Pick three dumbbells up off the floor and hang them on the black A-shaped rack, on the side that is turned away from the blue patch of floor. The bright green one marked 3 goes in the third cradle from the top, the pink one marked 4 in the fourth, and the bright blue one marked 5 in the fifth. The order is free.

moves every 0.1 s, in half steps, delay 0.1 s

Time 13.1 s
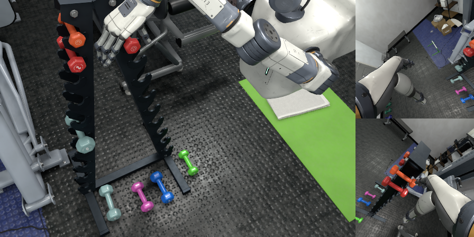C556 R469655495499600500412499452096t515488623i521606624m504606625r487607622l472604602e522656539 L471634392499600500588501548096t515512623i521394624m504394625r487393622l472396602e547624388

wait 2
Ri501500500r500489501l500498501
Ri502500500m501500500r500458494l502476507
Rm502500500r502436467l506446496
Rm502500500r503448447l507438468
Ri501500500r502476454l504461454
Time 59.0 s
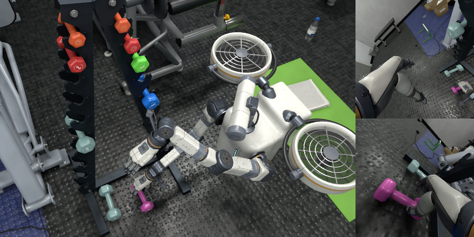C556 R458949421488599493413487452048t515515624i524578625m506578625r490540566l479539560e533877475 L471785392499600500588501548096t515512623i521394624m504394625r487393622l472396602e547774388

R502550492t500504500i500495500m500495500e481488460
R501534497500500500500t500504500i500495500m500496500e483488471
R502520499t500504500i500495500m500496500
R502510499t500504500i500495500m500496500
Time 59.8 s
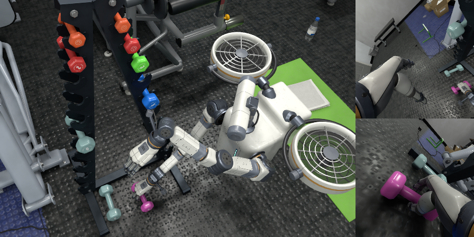C556 R458958419488599494413486453028t515524624i524566625m506568625r490540566l479539560e529874468 L471785392499600500588501548096t515512623i521394624m504394625r487393622l472396602e547775388

Rt500504500i500495500m500496500
Rt500504500i500495500m500496500
Rt500499500i500499500m500496500
Rm500495500
Rt501513497i499493498m500496498r500500499l500500499
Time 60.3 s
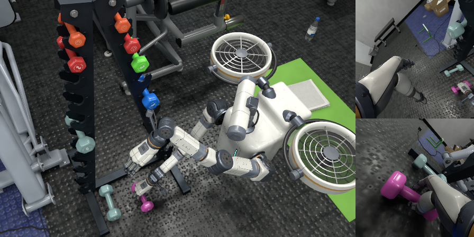C556 R458958419488599494413486453023t515525625i524563626m506563625r490540566l479539560e529874468 L471785392499600500588501548096t515512623i521394624m504394625r487393622l472396602e547775388

R500500500t502527492i498486496m500491496r500500497l500500497
Rt504536486i497482493m499486493
Rt503533487m499486493r500500497
Ri497481493m499484493r500500497l501501497
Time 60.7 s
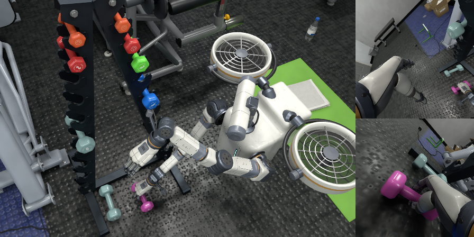C556 R459958419488599494413486453017t515529624i524561625m506562625r490540563l479539557e529874468 L471785392499600500588501548096t515512623i521394624m504394625r487393622l472396602e547775388

hold
Rt504532487r500500497
Rr500500497l500500498
hold
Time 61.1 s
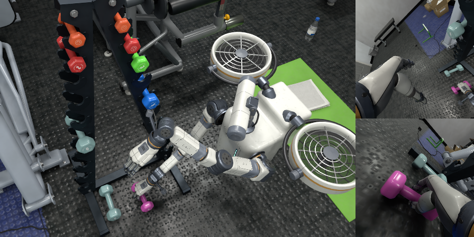C556 R458958419488599494413486453017t515529624i525561626m506562625r490540560l479540554e529874468 L471785392499600500588501548096t515512623i521394624m504394625r487393622l472396602e547775388

Rr500501497l500500498
hold
R499496498
R498494497r499501499l500501499
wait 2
R499482498r500502499l500501499
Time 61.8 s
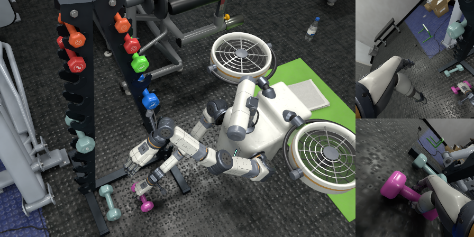C556 R458958419488599494413487453018t515529624i525561626m506562625r490541557l478541551e529874468 L471785392499600500588501548096t515512623i521394624m504394625r487393622l472396602e547775388

R502466499
R507444503
R516428509498502501500
R542424523502504499500e551518577
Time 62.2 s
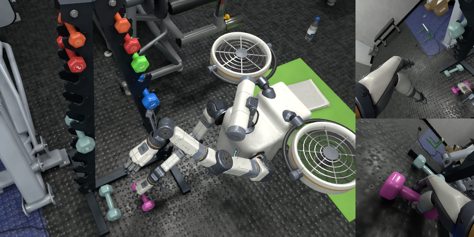C556 R460953420488599494413487453018t515528624i525561626m507562625r490543556l478542551e533877473 L471785392499600500588501548096t515512623i521394624m504394625r487393622l472396602e547775388

R565410533501504497500e549512592
R590416541502506496500e567506593
R606432547501508494500e583500577
R615454558503508493500e596492568
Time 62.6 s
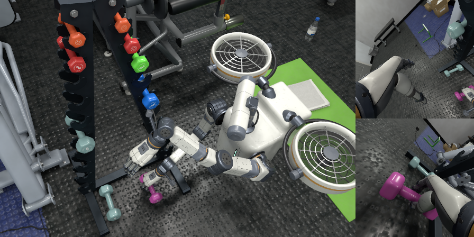C556 R478938429492600497410491457018t515528624i525561626m507562625r490543556l478542551e551880495 L471785392499600500588501548096t515512623i521394624m504394625r487393622l472396602e547774388

R614458559501508494500e597482563
R613462562501506494500e597470563
R611464566501504494500e594454565
R603460578503502493500e582438573
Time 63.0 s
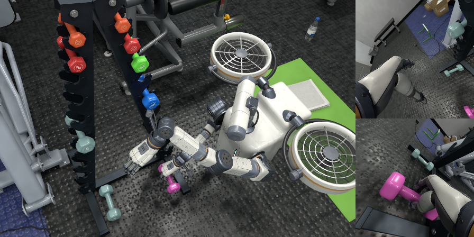C556 R504932444497600499408497462018t515528624i525561626m507562625r490543556l478542551e573873509 L471785392499600500588501548096t515512623i521394624m504394625r487393622l472396602e547775388

R593456589503500493500e567420583
R568450602501494494500e537404595
R548446605501490494500e509390600
R519454576502490496500e485414575
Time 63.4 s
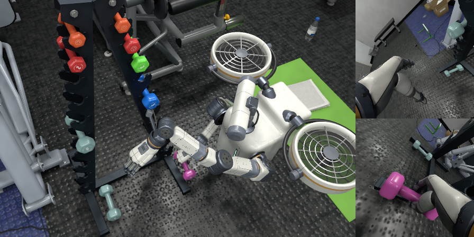C556 R522927462503600501408503461018t516528624i525561626m507562625r490543556l478542551e583859524 L471785392499600500588501548096t515512623i521394624m504394625r487393622l472396602e547775388

R498468540501490497500
R487474528500492500500
R490474528500494500500e486468522
R492474527499494498500e494472513
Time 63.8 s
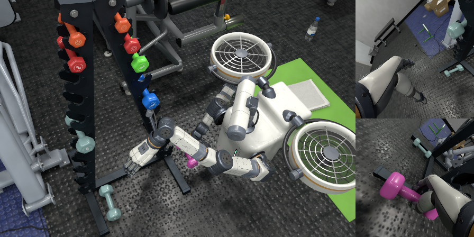C556 R524921476505600503411506454018t515528624i525561626m507562625r490543556l478542551e580843537 L471785392499600500588501548096t515512623i521394624m504394625r487393622l472396602e547775388

R492478527501494497500e541492482
R494480528501494497500e571508455
R496478529499492498500e565506457
R487466538498490501500e546500467
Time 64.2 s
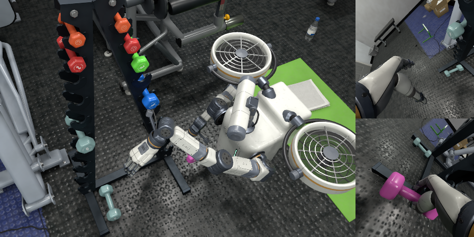C556 R523919481506600504413507451018t515528624i525561626m507562625r490543556l478542551e588843533 L471785392499600500588501548096t515512623i521394624m504394625r487393622l472396602e547774388

R477450552497486502500e534498475
R469440559495484503500e514496488
R466424564493484507500e508494494
R458398567488484515500e502496496
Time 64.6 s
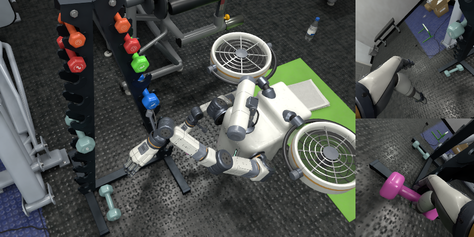C556 R519911492504600503418505443018t515528624i525561626m507562626r490543556l478542551e595843528 L471785392499600500588501548096t515512623i521394624m504394625r487393622l472396602e547775388

R453374563483486521500e501514490
R455366552478488524500e489538483
R460356541476492528500e472558480
R464354533474496529500e453568483
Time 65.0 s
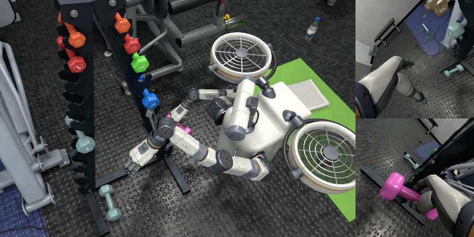C556 R508885506488599489427484434018t515528624i525561626m507562625r490543556l478542551e593851524 L471785392499600500588501548096t515512623i521394624m504394625r487393622l472396602e547774388

R467356527471498532500e443554497
R467358522469498533500e448528515
R466358518471500532500e452506529
R469360511472500530500e454498533
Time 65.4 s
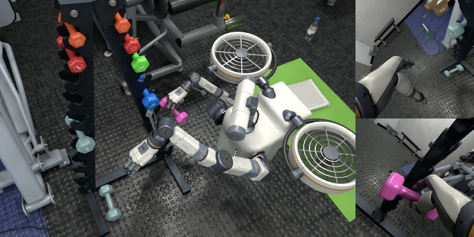C556 R500856511466589469435454439018t515527625i525560626m506561625r490543556l478542551e581858525 L471785392499600500588501548096t515512623i521394624m504394625r487393622l472396602e547774388

R471360510472500530500t505535485i496484493m499487493e454492533
R474360508473500528500e452484537
R474358505475500524500e450476540
R478358500478500522500i497487494m499489494e448468542
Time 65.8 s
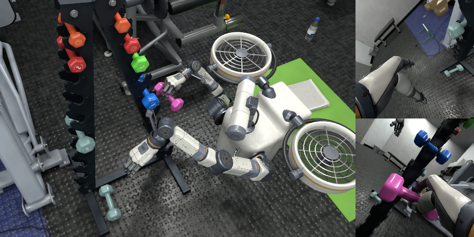C556 R493828512449572453447431451018t514525625i524558625m506559624r490543556l478542551e570855533 L471785392499600500588501548096t515512623i521394624m504394625r487393622l472396602e547775388

R482358498483502518500e446460541
R486354493488502515500i498487495m499490495e448444544
R490354485492502510500e451428545
R492354477494502506500e435422539
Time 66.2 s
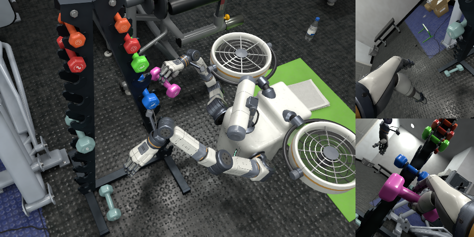C556 R489798510441560446456420459018t514525625i523558625m505559623r490543556l478542551e558842542 L471785392499600500588501548096t515512623i521394624m504394625r487393622l472396602e547774388

R491356468495504503500e404422525
R492356460493506504500i498488495m500491496e386422509
R493362457494508506500e386408494
R492374455496508508500e409416486
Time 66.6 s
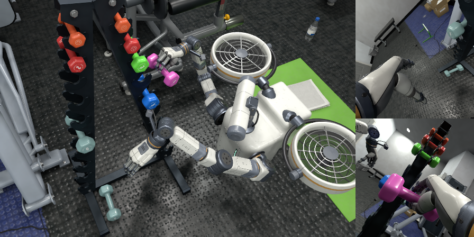C556 R486769503438556446457417463018t514525625i524557625m505559624r490543556l478542551e536824545 L471785392499600500588501548096t515512623i521394624m504394625r487393622l472396602e547775388

R492394455493508507500e430424477
R493406457493508507500e442436474
R496426464494508506500
R497440473496506505500
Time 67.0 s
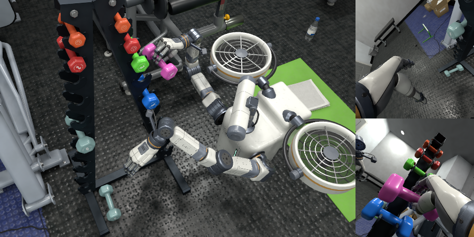C556 R484748493432551447460414469018t514525625i524557625m506559624r490543556l478542551e523809540 L471785392499600500588501548096t515512623i521394624m504394625r487393622l472396602e547775388

R499458484498504504500
R499474491
hold
hold
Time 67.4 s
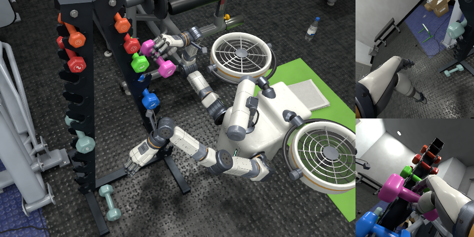C556 R483742490430549448460413471018t514525625i524557625m506559624r490543556l478542551e521805538 L471785392499600500588501548096t515512623i521394624m504394625r487393622l472396602e547775388

R504492499
Rt506538485i497489496m500492497
hold
R498492497498504501500
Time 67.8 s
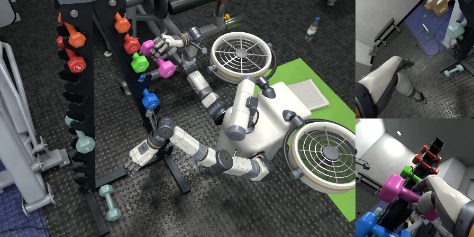C556 R483742490429549448461413471018t514525625i524557625m506559624r490543556l478542551e521805538 L471785392499600500588501548096t515512623i521394624m504394625r487393622l472396602e547774388

R486496490494512499500
R473500484492518498500
R465500480492518498500
R464496478493514500500
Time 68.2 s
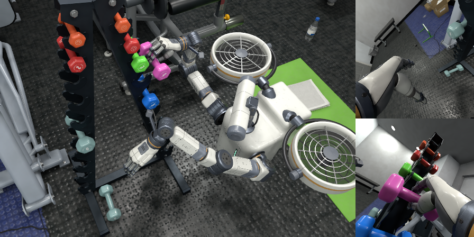C556 R477744487425547454457412480018t514525625i524557625m506559624r490543556l478542551e521806538 L471785392499600500588501548096t515512623i521394624m504394625r487393622l472396602e547774388

R463496477494506502500
R462496479497502502500
R467496483
R473500484
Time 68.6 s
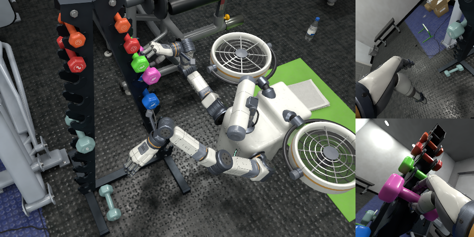C556 R469745483423546455457411484018t514525625i524557625m506559624r490543556l478542551e520806537 L471785392499600500588501548096t515512623i521394624m504394625r487393622l472396602e547774388

R478506486500500500500
R482510488502500496500
R487512492504498492500
R494512494507498488500t505538486i497486494m499488494
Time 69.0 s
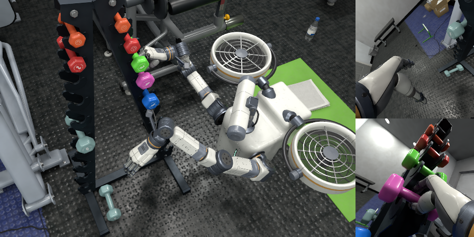C556 R463749479425549456454413482018t514525625i524557625m506559624r490543556l478542551e519806537 L471785392499600500588501548096t515512623i521394624m504394625r487393622l472396602e547774388

R498514497507500488500
R503508498505500489500
R503504501
R504498499
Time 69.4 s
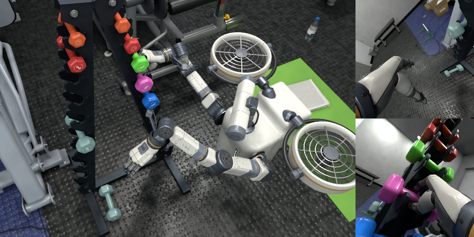C556 R462754479428556458448417479018t513524625i523556625m505558624r490543556l478542551e519806537 L471785392499600500588501548096t515512623i521394624m504394625r487393622l472396602e547774388

hold
hold
R499504498t504529491i498490496m500492496
Rt501510498i499496499m500497499
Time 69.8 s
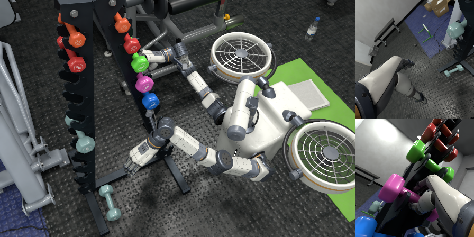C556 R463754479428555458449417479018t513524625i523556625m505558624r490543556l478542551e519806537 L471785392499600500588501548096t515512623i521394624m504394625r487393622l472396602e547774388

R499506498t500499500i500501500m500501500
Rt500497500i500503500m500503500
Rt501495500i500505500m500505500
R500502500t502487499i501516500m500519500r500499502l500499504
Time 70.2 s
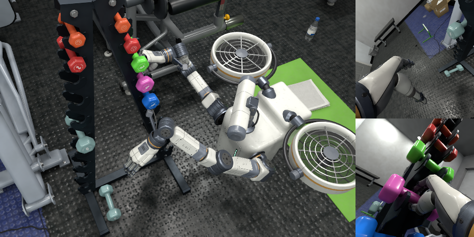C556 R463754479428555458448417479024t513521625i523559625m506561624r490544556l478542551e519806537 L471785392499600500588501548096t515512623i521394624m504394625r487393622l472396602e547774388

R507496503t502481499i500522501m500525501r500496506l500499503
R514488507t501488499i501522500r500497508l501498506
R526478514t501496500i500514500r500499504l500499502
R540472521m501503500r500500502l500500502
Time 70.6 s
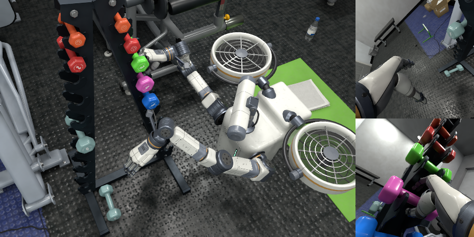C556 R466751481428556458448417479064t515506624i524583626m506585625r490540563l478540556e519805537 L471785392499600500588501548096t515512623i521394624m504394625r487393622l472396602e547775388

R556468530r500500502l500500502
R570468537502498499500
R573470545500492500500r500500502
R569476550500484500500r500500502l501500502
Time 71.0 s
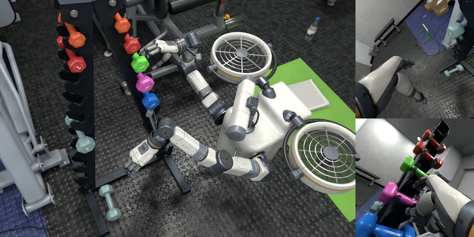C556 R480744489429556456449417478064t515507624i523585626m507586625r490540565l478540558e520801536 L471785392499600500588501548096t515512623i521394624m504394625r487393622l472396602e547775388

R553482544500480500500
R536484536500480500500
R519490526500486500500l500499501
R510494515500490500500
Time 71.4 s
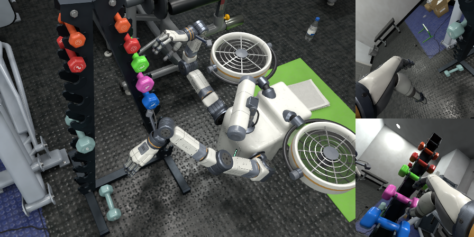C556 R489741497436556447452417471064t515507624i523585626m507586625r490540566l479539559e521800537 L471785392499600500588501548096t515512623i521394624m504394625r487393622l472396602e547775388

R504496507
hold
hold
hold
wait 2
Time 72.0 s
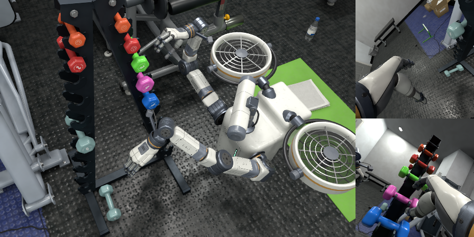C556 R490740498437556446453417470064t515507624i523585626m507586625r490540566l478539560e521799537 L471785392499600500588501548096t515512623i521394624m504394625r487393622l472396602e547775388

R498502501
R499504503
hold
R500500500
hold
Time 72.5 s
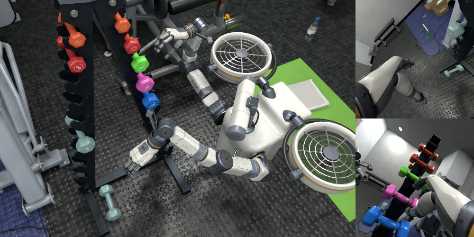C556 R490741498437556446452417470064t515507624i523585626m507586625r490540566l478539560e521800537 L471785392499600500588501548096t515512623i521394624m504394625r487393622l472396602e547774388

hold
hold
hold
hold
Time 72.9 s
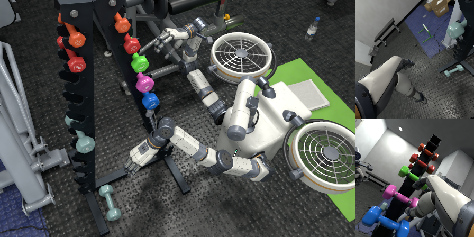C556 R490741498437556446452417470064t515507624i523585626m507586625r490540566l478539560e521800537 L471785392499600500588501548096t515512623i521394624m504394625r487393622l472396602e547774388

hold
hold
